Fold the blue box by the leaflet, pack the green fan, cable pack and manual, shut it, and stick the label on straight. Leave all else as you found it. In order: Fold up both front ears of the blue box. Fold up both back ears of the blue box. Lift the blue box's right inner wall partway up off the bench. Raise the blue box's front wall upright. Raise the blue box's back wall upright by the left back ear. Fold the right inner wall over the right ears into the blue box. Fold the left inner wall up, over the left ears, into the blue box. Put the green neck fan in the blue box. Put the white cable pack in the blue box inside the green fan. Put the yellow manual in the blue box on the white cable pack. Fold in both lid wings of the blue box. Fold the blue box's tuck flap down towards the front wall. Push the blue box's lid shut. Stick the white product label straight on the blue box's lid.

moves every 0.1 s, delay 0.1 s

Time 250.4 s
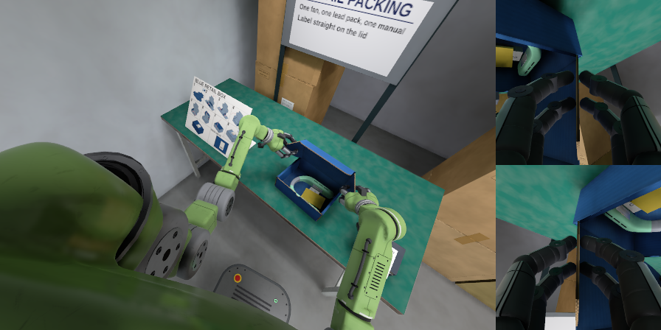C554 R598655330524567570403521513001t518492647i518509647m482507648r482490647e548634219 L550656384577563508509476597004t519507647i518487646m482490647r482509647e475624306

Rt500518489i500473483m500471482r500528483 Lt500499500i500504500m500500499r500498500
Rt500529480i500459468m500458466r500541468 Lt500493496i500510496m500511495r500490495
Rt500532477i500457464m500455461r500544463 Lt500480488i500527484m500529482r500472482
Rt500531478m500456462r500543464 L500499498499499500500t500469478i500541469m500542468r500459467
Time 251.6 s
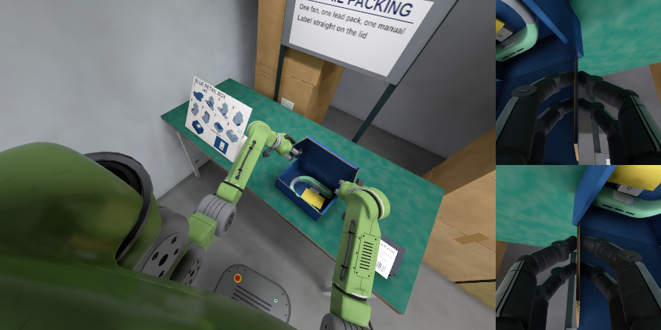C554 R596654333535574557412506547000t519494646i518506646m482505646r482493646e551631227 L553655380567568528469492595000t519503645i518491645m482493646r482505645e476627295

R490500505503522502500 L506499489496476497500
R489502503506521499500 L505500489498476496500
R488507498510514494500 L501504488503481492500
R487513492514507489500 L495510487509488486500
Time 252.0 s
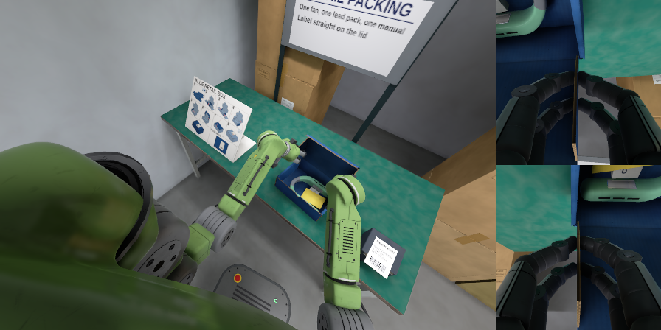C554 R593654335547574548427502569000t519494645i518506646m482505646r482493646e550631232 L555655377558569543442498582000t518503645i518491645m482492646r482504645e476629287

R487516488515502485500 L490515486513495482500
R488518487516500483500 L488517487516499481500
R490519489516499483500 L489519489516500482500
R492519491515499485500 L491519491516500483500
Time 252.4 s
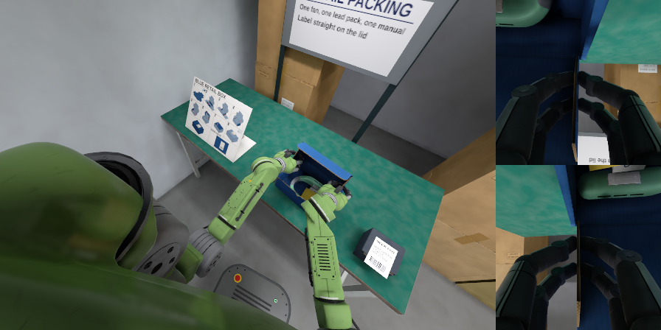C554 R588659332565552556435500576000t519494645i518506646m482505646r482493646e549636221 L553659373565546561431501572000t518503645i518491645m482493646r482504645e466637273

R494514494511499490500 L493514495511499487500
L496507498505499494500
L499501499
Lt500470478r500460467
